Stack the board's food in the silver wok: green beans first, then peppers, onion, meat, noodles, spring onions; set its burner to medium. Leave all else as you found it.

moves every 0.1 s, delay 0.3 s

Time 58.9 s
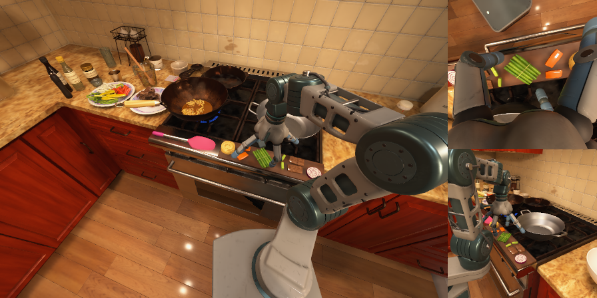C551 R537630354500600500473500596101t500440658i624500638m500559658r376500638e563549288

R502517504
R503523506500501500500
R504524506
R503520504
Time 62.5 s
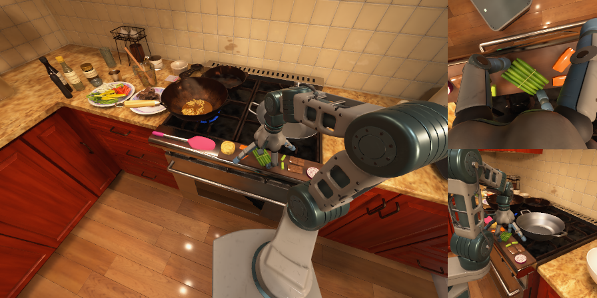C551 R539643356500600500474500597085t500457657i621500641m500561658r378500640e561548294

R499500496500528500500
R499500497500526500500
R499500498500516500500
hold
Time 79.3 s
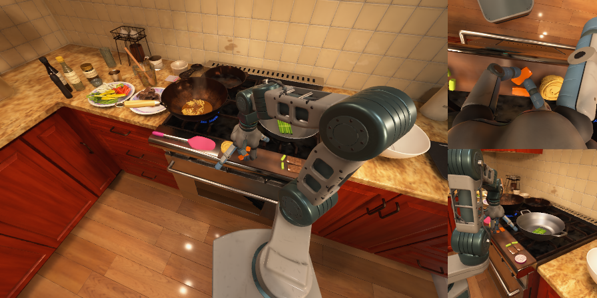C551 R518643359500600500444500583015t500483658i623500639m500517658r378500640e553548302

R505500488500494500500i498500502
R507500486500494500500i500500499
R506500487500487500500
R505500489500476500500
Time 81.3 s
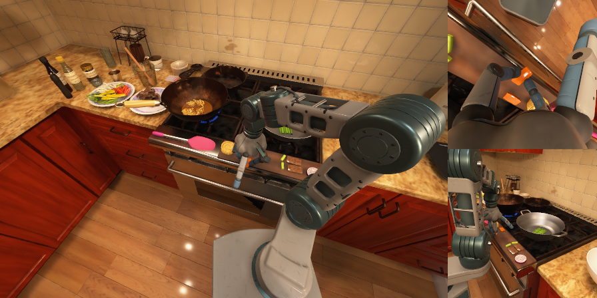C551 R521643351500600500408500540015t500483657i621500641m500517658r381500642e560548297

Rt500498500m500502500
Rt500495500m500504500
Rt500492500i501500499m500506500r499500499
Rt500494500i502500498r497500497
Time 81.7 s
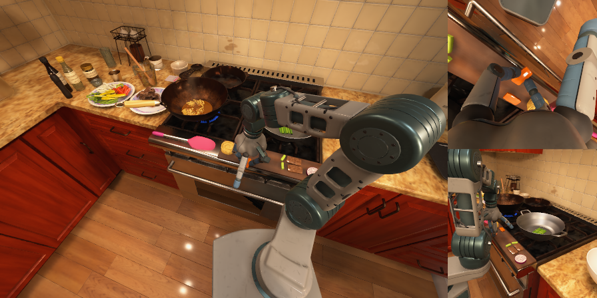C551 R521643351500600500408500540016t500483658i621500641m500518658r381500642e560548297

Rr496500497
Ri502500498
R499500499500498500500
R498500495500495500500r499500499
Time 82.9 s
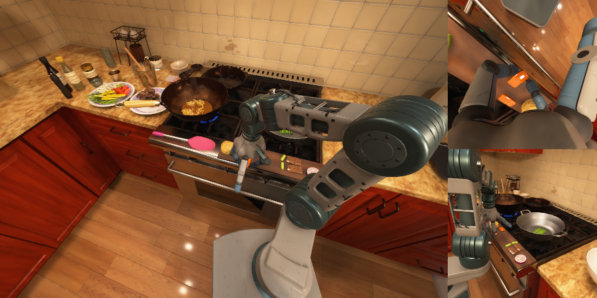C551 R520643348500600501406499533029t500476657i624500638m500524657r376500638e560548296

R499503499t500504501m500496501
hold
Rt500504500m500495500
Rt500506500m500494500
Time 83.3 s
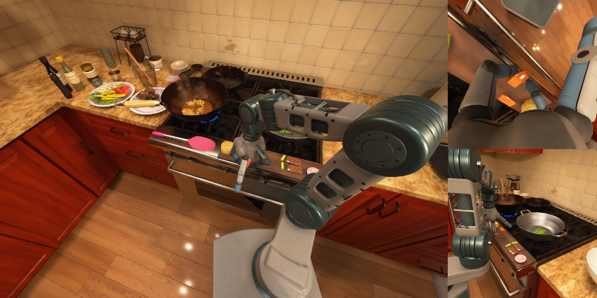C551 R520643348500600501406500533029t500476657i624500638m500524657r376500638e560548296

Rt500506500m500495500
Rt500505500m500496500
Rt500502499i499500501m500496498
Rt500502498i495500505m500494497r505500504
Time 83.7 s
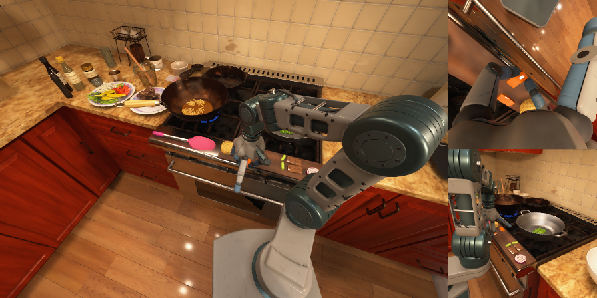C551 R520644348500600500405500533017t500482658i624500638m500518658r376500638e560548296

Ri493500506m500495497r506500505
Rr506500505
Ri496500503r505500504
Ri496500503r505500504
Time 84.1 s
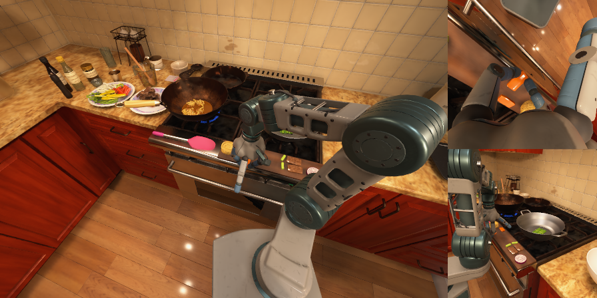C551 R520644348500600500406500533016t500483658i622500640m500517658r378500640e560548296

Ri495500503r505500504
hold
R500497500
R500492500
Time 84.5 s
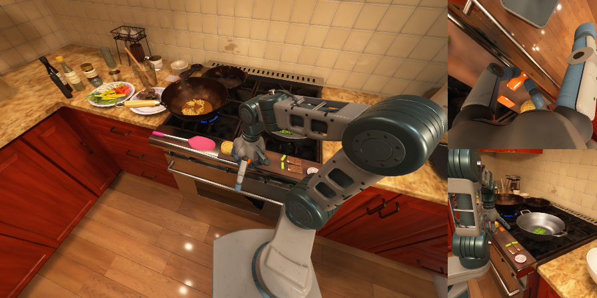C551 R520644348500600500406500533016t500483657i616500645m500518657r385500645e560548296

R500488500
R500486500
R500484500
R500484500
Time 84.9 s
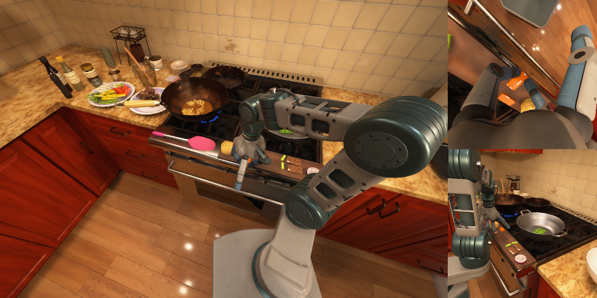C551 R520642348500600500406500533016t500483657i612500647m500518657r387500647e561548295

R500489500
R500496500
hold
hold
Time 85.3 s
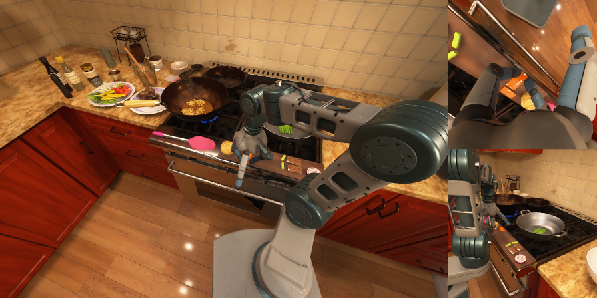C551 R520635348500600500406499533016t500483657i612500647m500518657r387500647e562549293

Ri497500502r503500502
hold
hold
Ri497500502r503500502
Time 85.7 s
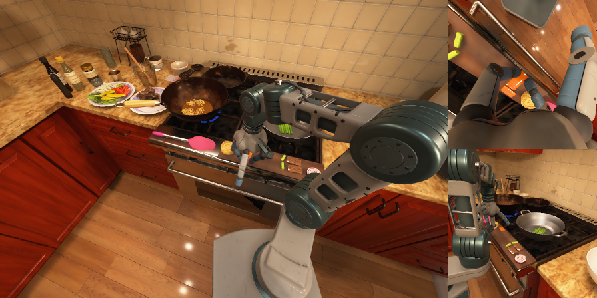C551 R520635348500600500406500533016t500483657i612500647m500518657r388500647e562549293

Ri497500502r503500502
Ri497500502r503500502
Ri497500502r503500502
Ri497500502r503500502
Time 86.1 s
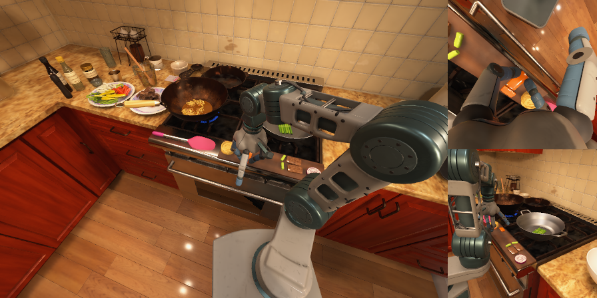C551 R520635348500600500406500533016t500483657i609500649m500518657r391500650e562549293

Ri497500502r503500502
hold
hold
R501487501i486500507r514500507
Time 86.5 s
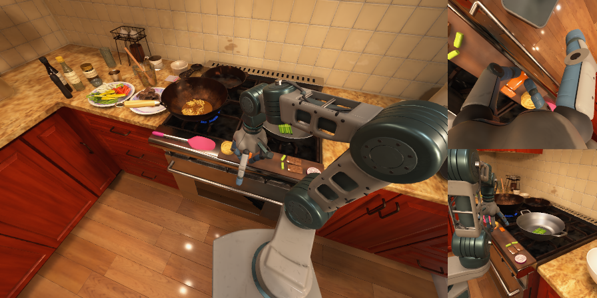C551 R520635348500600500406500533016t500483657i605500652m500518657r394500652e562549293

R504473504r514500507
R511463512i486500506r514500506
R519462522i485500505r511500504
R527471533500504500500i485500505r509500503
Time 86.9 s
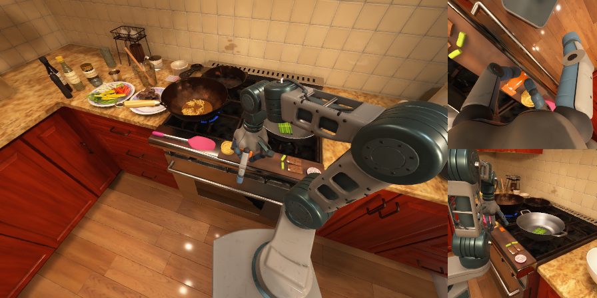C551 R520631348500600500406500533016t500483657i598500656m500518657r402500656e563549293

R533482540500509499500i485500504r508500502
R535492542500517499500
R534498541500524500500
R532501537500528500500
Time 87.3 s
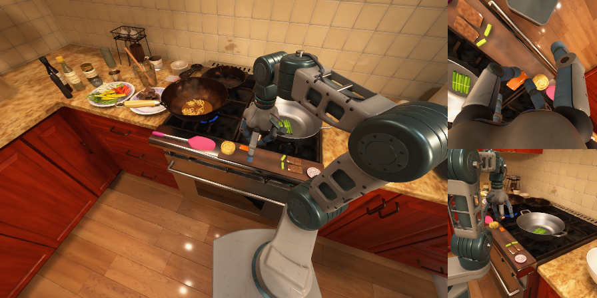C551 R529618359499600500407499536016t500483657i580500662m500517657r415500662e562549293

R529501535501529499500
R527500533501529499500
R526500532501529500500
R527501532501529500500
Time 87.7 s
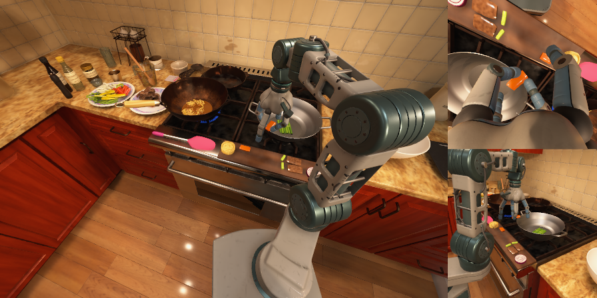C551 R541617373499600499421500561016t500483657i573500664m500517657r419500662e559549304

R526501532500529500500
R527502533500529499500
R528505534501528499500
R528515534501527500500
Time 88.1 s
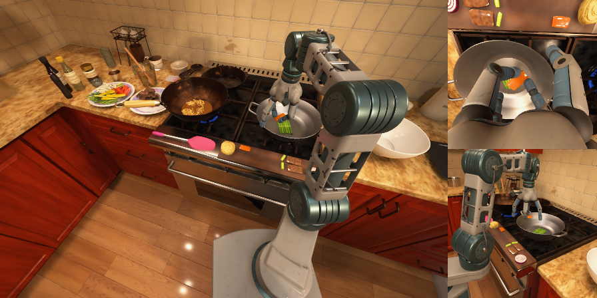C551 R554617388499600500458500591016t500483657i573500664m500517657r419500662e559551315

R526526531501524500500
R517538520501515500500
R506543508e506508508
R501537501e504504502
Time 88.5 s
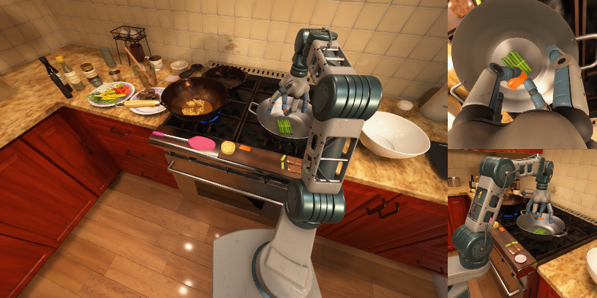C551 R565621402499600499497501600016t500483657i573500664m500517657r419500662e560556329

R500526500e502502501
R499514500e501500500
hold
Ri486500502r506500501
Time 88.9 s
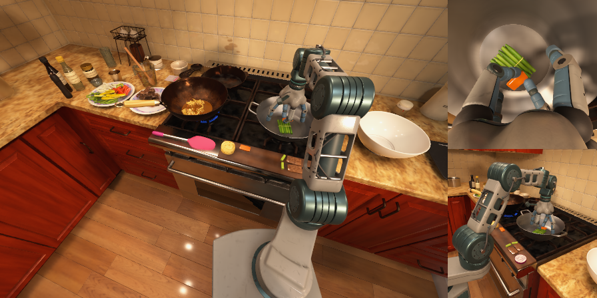C551 R568636406499600500506500600016t500483658i573500664m500517657r419500662e562560335

Ri485500502r508500501
hold
Rt500499499i498500500m500500499r500500499
Rt500491498i506500498m500506499r495500497
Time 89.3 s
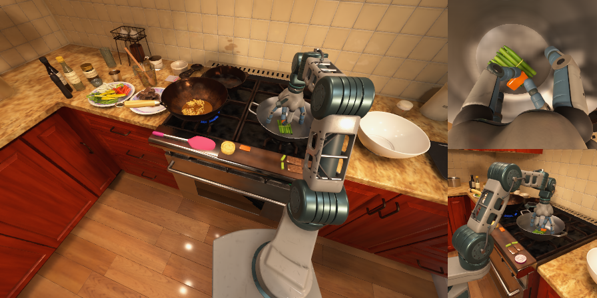C551 R568638406500600501506499600016t500483657i566500665m500518657r422500663e563560335

Rt500492498i506500498
Rt500492497i506500498r495500497
Rt500495501i505500498m500507500r495500497
Rt500499502i505500498m500508501r496500497
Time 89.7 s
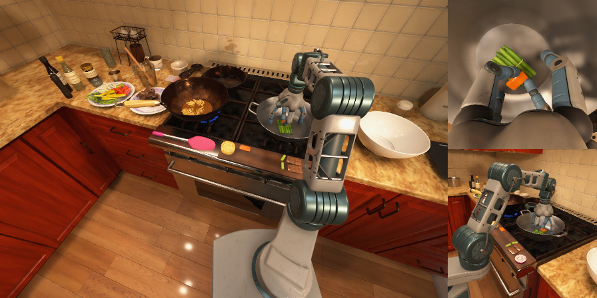C551 R568638406500600500506500600022t500479656i563500665m500519656r424500662e563560335

Rt500501503i505500497m500510502r499500498
Rt500502503i505500497m500503502
Rt500503503i505500497m500499501
Rt500503502i505500497m500496500
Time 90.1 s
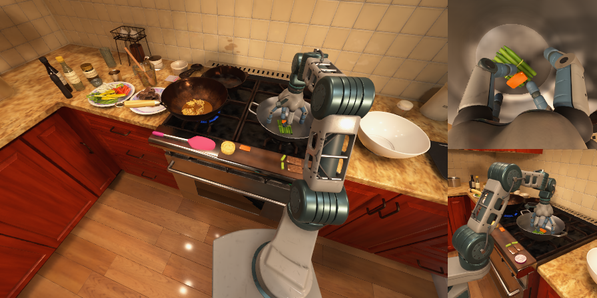C551 R568639406500600500506500600034t500473656i568500663m500526656r419500659e563560335

hold
Rt500501499i500500498
R500503501t500498497i498500499
Rt500494497
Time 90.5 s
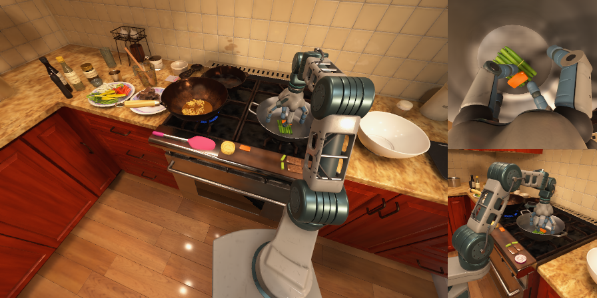C551 R568638406500600500506500600034t500476659i574500659m500528658r419500658e563560335

R500497499t500496500i528500494r471500491
R501478492t500496502i545500485r462500485
R500460485500501500500t500499501i540500485r467500485
R493452480500503500500t500501500i524500487r481500488
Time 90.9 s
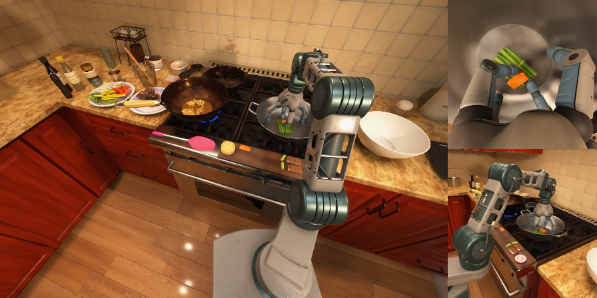C551 R568638406500600500506500600032t500476656i573500658m500526657r419500658e563560335

R481455479500506500500t500501500r491500493
R465470474499507500500i506500495r494500495
R453485468499508500500i505500496
R448495466499509500500
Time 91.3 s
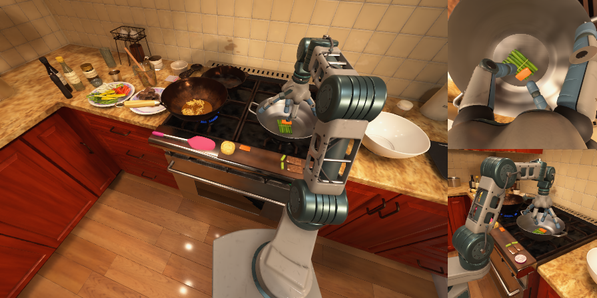C551 R566623399500600501509499600035t500473657i618500643m500526657r381500642e562556328

R447499466499510500500r499500499
R447501466499509500500i501500499
R447504466499508500500e492496477
R450514468499508501500
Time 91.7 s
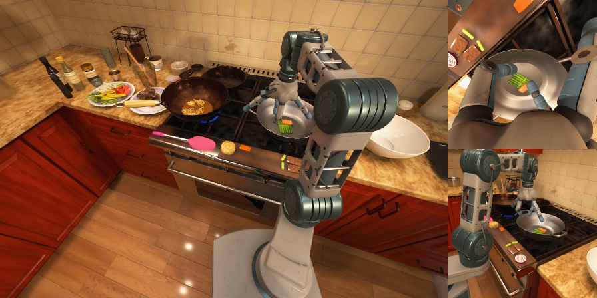C551 R550617388500600501519499598034t500473657i623500639m500526657r377500639e555550316

R458525473499507501500
R472531483499504501500
R486529492500502501500
R496518497
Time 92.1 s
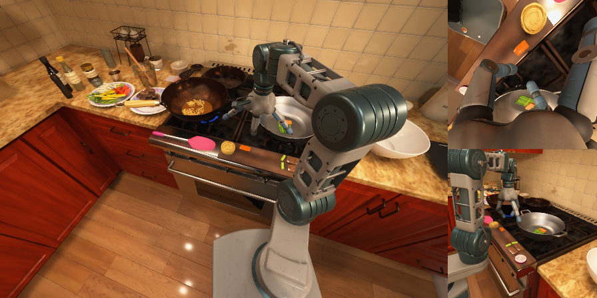C551 R527621373500600501533499594034t500473657i624500638m500526657r376500638e551548306

hold
hold
hold
R500509500
